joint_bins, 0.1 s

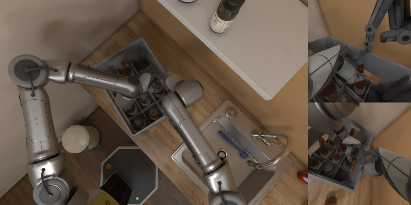R joints 104 16 -79 73 101 -65 7, 634 195 337, -7 -25 -96, 31 91 -27, 0, tips 27 86 101, 31 118 131, 5 43 71, -11 41 63. L joints 87 78 -98 117 -142 49 -44, 642 279 227, 36 -45 -82, -79 -61 -1, 24, tips 15 -28 134, 25 -67 136, 7 -71 136, -11 -62 131. Torso joints 886. Camera 472 137 1139, 10 11 -99, 71 -70 -1

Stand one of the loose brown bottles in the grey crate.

127 138 132 138 130 125 123 0 128 128 128 128 128 128 128 128 128 128 128 128 134 133 128 129 138 128 120 78 127 130 128 128 125 128 128 125 128 128 124 128 128
